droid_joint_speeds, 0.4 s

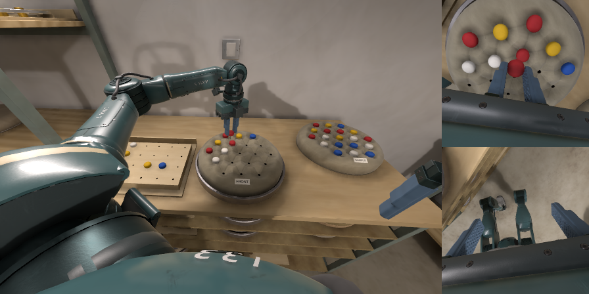R joints 119 44 -87 122 -60 98 -99, 323 -141 272, 0 0 -100, 0 -100 0, 110. L joints 94 52 -87 86 -88 97 -78, 511 307 149, -1 0 -100, 92 -39 -1, 26. Torso joints 356. Base. Head 36 40. Camera 98 51 473, 62 45 -64, 59 -80 0

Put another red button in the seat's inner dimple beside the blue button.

[0.00, 0.00, 0.00, 0.00, 0.00, 0.00, 0.00, 0.00, -0.04, -0.50, -0.02, -0.51, -0.03, -0.05, -0.01, 1.00, 0.001, 0.000, 0.000, 0.000, 0.00, 0.00]
